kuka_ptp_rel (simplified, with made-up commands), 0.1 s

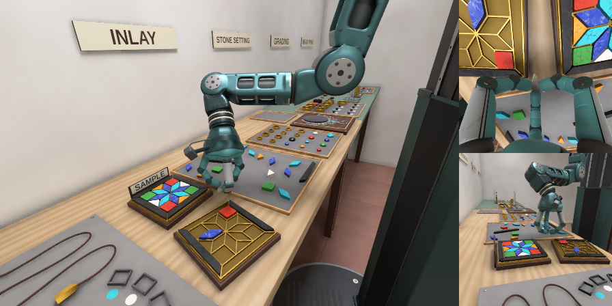R joints -4 5 85 40 -104 69, 380 94 46, 3 5 -100, 48 -88 -3, 12, tips 0 -15 136, 14 8 137, -11 6 137. Torso joints 811. Base. Camera 226 534 352, 27 -87 -41, -96 -27 -5

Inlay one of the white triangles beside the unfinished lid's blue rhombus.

PTP_REL {A1 -2.12, A2 0.98, A3 -1.37, A4 -0.67, A5 -0.80, A6 -2.01}
GRIP(0.0)
